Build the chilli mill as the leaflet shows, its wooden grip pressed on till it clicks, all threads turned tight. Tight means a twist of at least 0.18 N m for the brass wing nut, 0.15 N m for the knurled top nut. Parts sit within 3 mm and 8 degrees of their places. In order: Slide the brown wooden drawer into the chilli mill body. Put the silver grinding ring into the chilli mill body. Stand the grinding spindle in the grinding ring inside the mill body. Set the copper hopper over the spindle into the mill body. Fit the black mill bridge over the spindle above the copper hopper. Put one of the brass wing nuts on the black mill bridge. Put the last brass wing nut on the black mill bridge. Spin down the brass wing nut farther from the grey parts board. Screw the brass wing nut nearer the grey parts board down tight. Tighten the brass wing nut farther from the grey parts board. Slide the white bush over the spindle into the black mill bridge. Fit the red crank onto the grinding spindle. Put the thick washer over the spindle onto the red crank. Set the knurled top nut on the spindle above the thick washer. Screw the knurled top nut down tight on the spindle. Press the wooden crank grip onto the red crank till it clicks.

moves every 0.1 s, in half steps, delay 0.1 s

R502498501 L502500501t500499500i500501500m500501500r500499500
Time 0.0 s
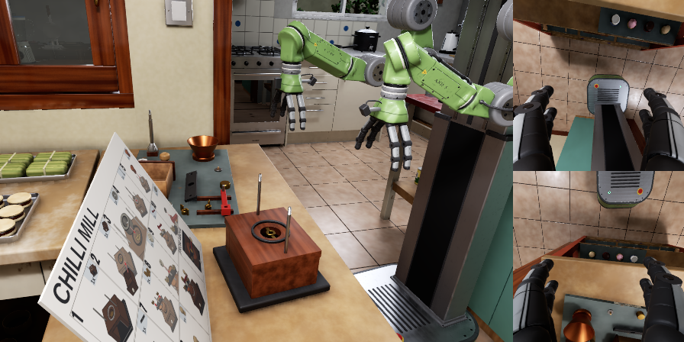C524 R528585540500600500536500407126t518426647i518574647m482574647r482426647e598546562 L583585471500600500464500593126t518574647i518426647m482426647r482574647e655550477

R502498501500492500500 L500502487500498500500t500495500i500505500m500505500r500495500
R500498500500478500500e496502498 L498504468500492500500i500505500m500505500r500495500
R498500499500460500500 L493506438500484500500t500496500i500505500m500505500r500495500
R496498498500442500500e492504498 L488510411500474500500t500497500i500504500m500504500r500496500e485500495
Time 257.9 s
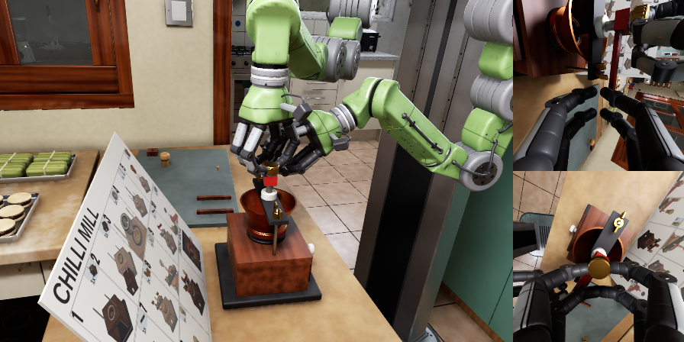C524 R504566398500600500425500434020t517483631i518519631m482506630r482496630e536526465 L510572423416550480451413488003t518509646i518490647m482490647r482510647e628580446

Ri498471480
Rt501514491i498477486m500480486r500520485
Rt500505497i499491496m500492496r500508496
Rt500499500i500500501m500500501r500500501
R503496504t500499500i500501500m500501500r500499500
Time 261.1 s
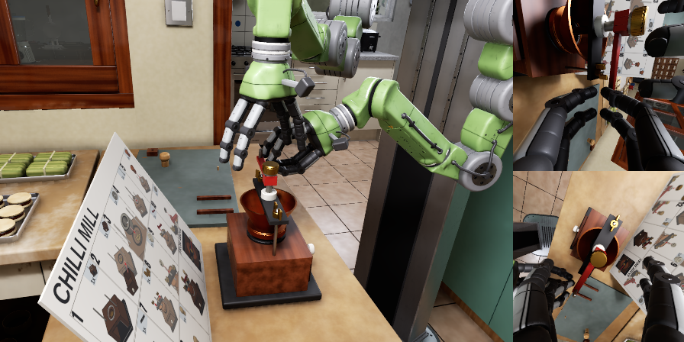C524 R505557398500600500424500435126t519426647i518574647m482573647r482426647e536518464 L510572423416550480452413488004t518510647i518490647m482490647r482510647e628580446

R482512545t500511500i500489500m500488500r500511500 L538478503498502499500
R470522574t500509499i500490499m500489499r500510499 L546482471499504493500
R457530599t500507499i500490499m500489499r500510499 L544494435499506484500
R448536615t500506500i500490500m500489500r500511500 L547528414498514468500
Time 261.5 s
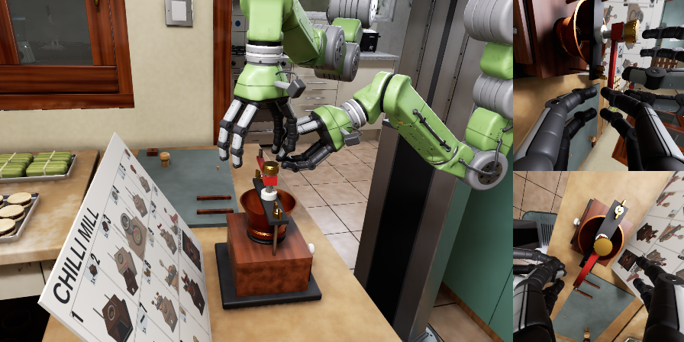C524 R501559405500600499424500434108t519438647i518562647m482561647r482438647e536522471 L516569421416551481450414489004t518510647i518490647m482490647r482510647e631580448

R443538619t499505500i500489500m500488500r500512500 L554560413497524452500
R439540617t499506500i500488500m500487500r500512500 L569572420496530440500
R438540616t500507500i500489500m500488500r500511500 L581568426497530438500
R438538616t500508500i500488500m500488500r500512500 L593558430497528438500
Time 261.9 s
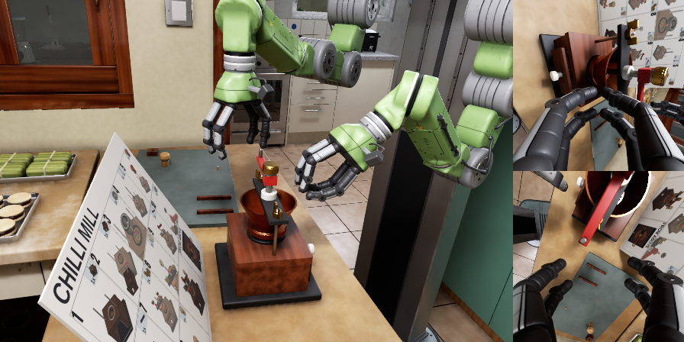C524 R490567429500600499424499434087t518446647i518549647m482547646r482452647e535530487 L528580404433574491426433500004t518510647i518490647m482490647r482510647e621578445

R438538616t500508500i500488500m500488500r500512500 L597548430496528440500
R436538616t500509500i500488500m500489500r500512500 L599534426497528443500
R431540616t500509500i500495500m500495500r500505500 L596524418496526445500
R429538612t500510500i500495500m500496500r500505500 L588514412496522449500
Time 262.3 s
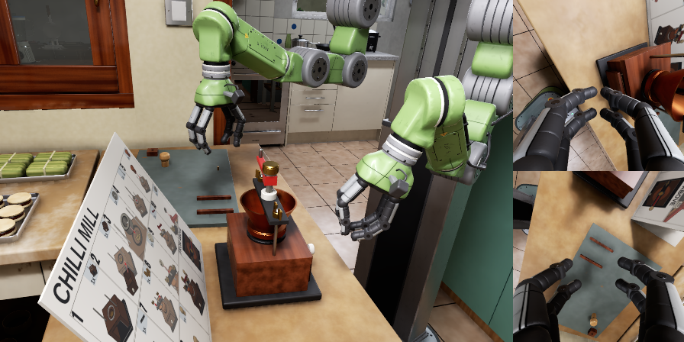C524 R475576455500600499424499434059t518458647i518533647m482531647r482468647e532538502 L551591387471596500407471521004t518510647i518490647m482490647r482510647e613568435

R428538609t500512500m500498500 L578506414497520456500
R426538608t500507498i500487497m500487497r500513497 L560500429496514467500
R425538606t500501500i500498500m500499500r500501500 L538496450497508479500
R423538605t500503500i500497500m500498500r500503500 L520496474497504487500
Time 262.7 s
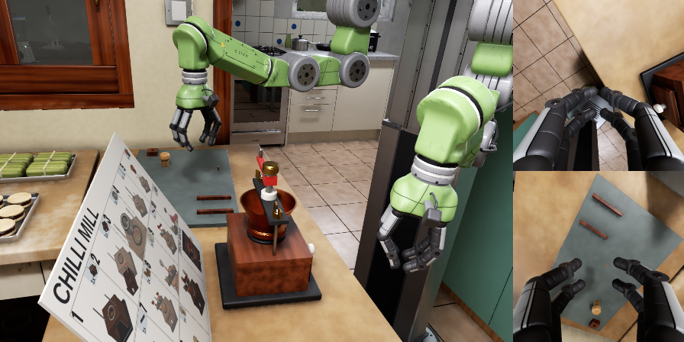C524 R462583475501600499424500434042t518469646i518528646m482527646r482473646e528541508 L564593372495600501405495532004t518510647i518490647m482490647r482510647e610558429

R422538604t500502500i500505501m500506501r500495501
R420536603t500502500
R418536602i500503500
R422536595
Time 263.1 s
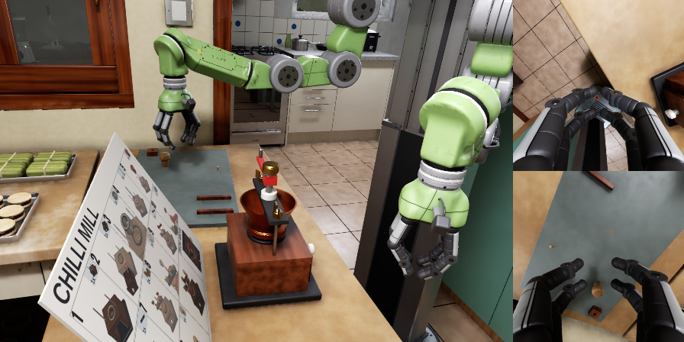C524 R443592499501600499424500435041t518471646i518528646m482528646r482472646e515544517 L567592369500600500406500534004t518510647i518490647m482490647r482510647e609556427

R427534584
R449532557
R471530530
R490520511
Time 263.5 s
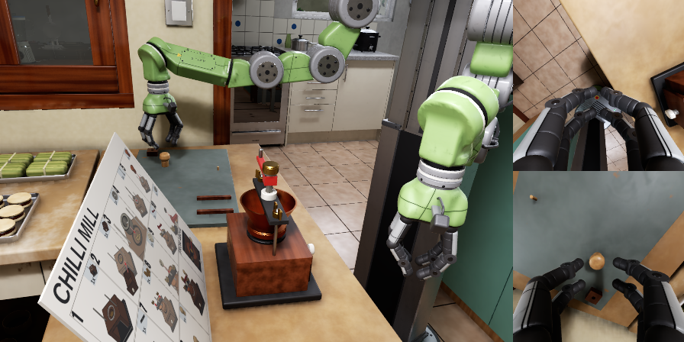C524 R430600514501600499424501435042t518471646i518529646m482529646r482471646e506543522 L566592369500600500406500534004t518510647i518490647m482490647r482510647e609556427

hold
R503496499
hold
hold
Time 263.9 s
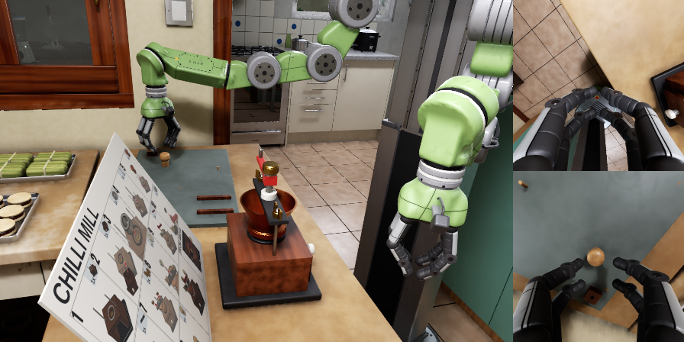C524 R429601515500600500424500435042t518471646i518529646m482529646r482471646e506543522 L566592369500600500406500534004t518510647i518490647m482490647r482510647e609556427

hold
R503500499
R504500497
hold
hold
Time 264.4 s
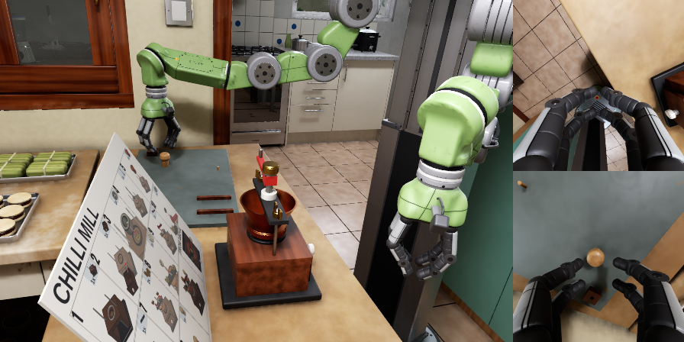C524 R429602515500600500424500435042t518471646i518529646m482529646r482471646e506543522 L566592369500600500406500534004t518510647i518490647m482490647r482510647e609556427

hold
R504512504e500518500
R507524508e504524502
R507530508e504520502
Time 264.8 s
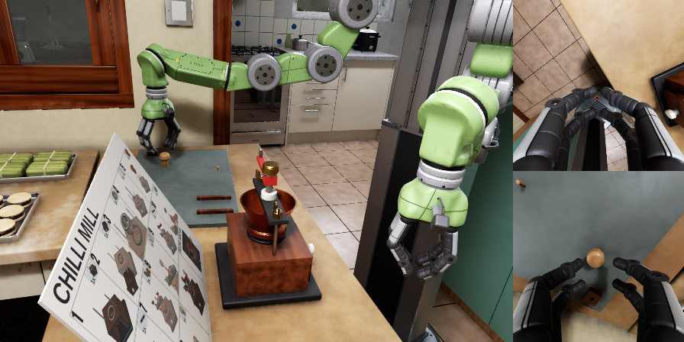C524 R430604515500600500424500435042t518471646i518529646m482529646r482471646e506545522 L566592369500600500406500534004t518510647i518490647m482490647r482510647e609556427

R503520504e500508500
R502514501e498504499
Re498500499
hold
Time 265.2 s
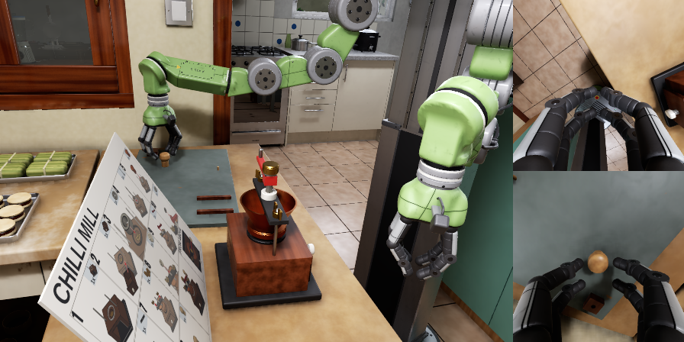C524 R430608516500600500424500435042t518471646i518529646m482529646r482471646e507548522 L566592369500600500406500534004t518510647i518490647m482490647r482510647e609556427

hold
R504500502t500505500i500495500m500496500r500505500
R504500502502500501500
R504502502t500505500m500496500r500505500
Rt500505500i500495500m500496500r500505500
